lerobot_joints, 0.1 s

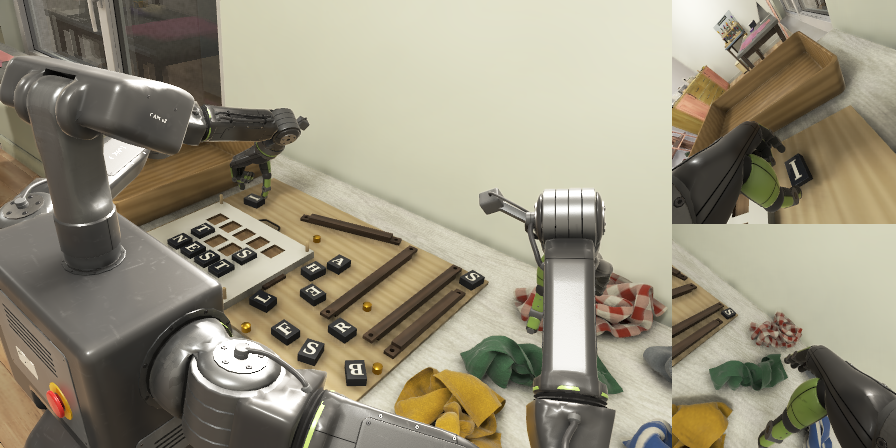R joints 77 70 -42 103 -105 93 -154, 481 -387 219, 0 0 -100, 100 0 0, 96, tips 15 -12 123, 21 106 124, 4 106 125, -13 107 122, -28 104 102. L joints 101 26 -124 46 84 -93 115, 612 400 52, 0 -1 -100, 15 -99 1, 35, tips 15 -12 124, 15 -81 125, 6 -44 74, -10 -40 66, -21 -39 60. Torso joints 300. Base. Camera -211 -552 724, 66 54 -52, 66 -75 5
{"right_j1.pos": 76.8, "right_j2.pos": 69.7, "right_j3.pos": -42.2, "right_j4.pos": 102.9, "right_j5.pos": -105.2, "right_j6.pos": 92.9, "right_j7.pos": -154.1, "right_grip.pos": 100, "right_thumb_x.pos": 15.0, "right_thumb_y.pos": -12.0, "right_thumb_z.pos": 123.1, "right_index_x.pos": 21.1, "right_index_y.pos": 105.6, "right_index_z.pos": 124.2, "right_middle_x.pos": 4.0, "right_middle_y.pos": 106.3, "right_middle_z.pos": 125.3, "right_ring_x.pos": -12.5, "right_ring_y.pos": 106.7, "right_ring_z.pos": 121.6, "right_little_x.pos": -28.1, "right_little_y.pos": 104.4, "right_little_z.pos": 102.2, "left_j1.pos": 101.4, "left_j2.pos": 26.5, "left_j3.pos": -124.1, "left_j4.pos": 46.1, "left_j5.pos": 84.5, "left_j6.pos": -92.6, "left_j7.pos": 115.2, "left_grip.pos": 37, "left_thumb_x.pos": 14.8, "left_thumb_y.pos": -11.9, "left_thumb_z.pos": 124.1, "left_index_x.pos": 14.7, "left_index_y.pos": -81.0, "left_index_z.pos": 125.0, "left_middle_x.pos": 6.1, "left_middle_y.pos": -43.6, "left_middle_z.pos": 74.2, "left_ring_x.pos": -9.5, "left_ring_y.pos": -40.2, "left_ring_z.pos": 65.9, "left_little_x.pos": -21.2, "left_little_y.pos": -38.7, "left_little_z.pos": 59.7, "t1.pos": 300.2, "forward.pos": 0.0, "left.pos": 0.0, "turn_left.pos": 0.0}

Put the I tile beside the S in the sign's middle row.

{"right_j1.pos": 76.8, "right_j2.pos": 69.7, "right_j3.pos": -42.2, "right_j4.pos": 102.9, "right_j5.pos": -105.2, "right_j6.pos": 92.9, "right_j7.pos": -154.1, "right_grip.pos": 100, "right_thumb_x.pos": 14.9, "right_thumb_y.pos": -12.0, "right_thumb_z.pos": 123.1, "right_index_x.pos": 21.1, "right_index_y.pos": 105.6, "right_index_z.pos": 124.3, "right_middle_x.pos": 3.9, "right_middle_y.pos": 106.3, "right_middle_z.pos": 125.3, "right_ring_x.pos": -12.6, "right_ring_y.pos": 106.7, "right_ring_z.pos": 121.6, "right_little_x.pos": -28.2, "right_little_y.pos": 104.3, "right_little_z.pos": 102.2, "left_j1.pos": 99.9, "left_j2.pos": 26.1, "left_j3.pos": -123.8, "left_j4.pos": 45.3, "left_j5.pos": 84.1, "left_j6.pos": -91.7, "left_j7.pos": 115.5, "left_grip.pos": 37, "left_thumb_x.pos": 14.8, "left_thumb_y.pos": -12.0, "left_thumb_z.pos": 124.2, "left_index_x.pos": 14.7, "left_index_y.pos": -81.2, "left_index_z.pos": 125.0, "left_middle_x.pos": 6.1, "left_middle_y.pos": -43.8, "left_middle_z.pos": 73.9, "left_ring_x.pos": -9.6, "left_ring_y.pos": -40.4, "left_ring_z.pos": 66.2, "left_little_x.pos": -21.0, "left_little_y.pos": -38.7, "left_little_z.pos": 59.7, "t1.pos": 300.1, "forward.pos": -0.1, "left.pos": -0.1, "turn_left.pos": 0.0}
